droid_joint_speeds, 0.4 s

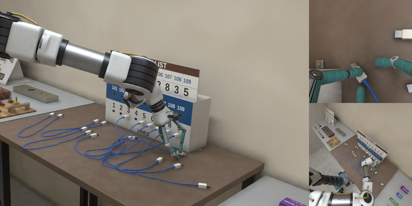R joints 74 48 -104 95 44 -68 -80, 682 -344 24, 39 -28 -88, -71 51 -48, 35, tips 0 -2 198, 31 18 200, -30 18 200. Torso joints 454. Base. Camera -512 -1253 646, 72 64 -28, 68 -73 7

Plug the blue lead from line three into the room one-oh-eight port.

[0.00, -0.04, 0.01, -0.04, 0.01, -0.01, 0.00, 0.80, 0.000, 0.000, 0.000, 0.000, 0.000, 0.000, 0.000, 0.000, 0.000, 0.000, 0.000, 0.000, 0.000]
